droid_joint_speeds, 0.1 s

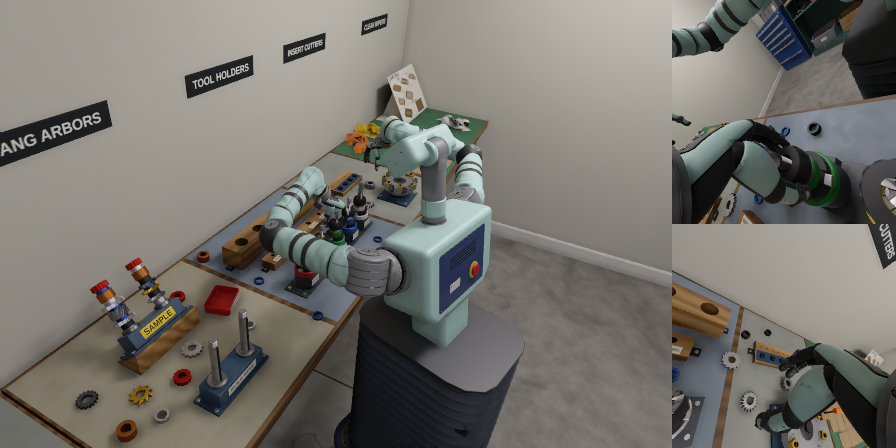R joints 72 85 -39 107 101 -105 93, 554 -363 235, 0 0 -100, 93 -36 0, 58, tips 13 4 104, 20 74 106, 5 74 105. L joints 90 28 -61 82 132 -87 -21, 470 -76 130, 0 1 -100, 41 91 1, 51, tips 13 -7 105, 20 -71 105, 5 -71 105. Torso joints 183. Base. Camera -407 944 1002, 55 -64 -55, -73 -68 6

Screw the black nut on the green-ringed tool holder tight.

[0.00, 0.00, 0.00, 0.00, 0.00, 0.00, -0.01, 0.28, 0.000, 0.000, 0.000, 0.000, 0.000, 0.000, 0.000, 0.000, 0.000, 0.18, 0.46, -0.45, 0.95, -1.58, 1.10, 2.41, 0.33, 0.000, 0.000, 0.000, 0.000, 0.000, 0.000, 0.000, 0.000, 0.000, 0.000, 0.000, 0.000, 0.00]
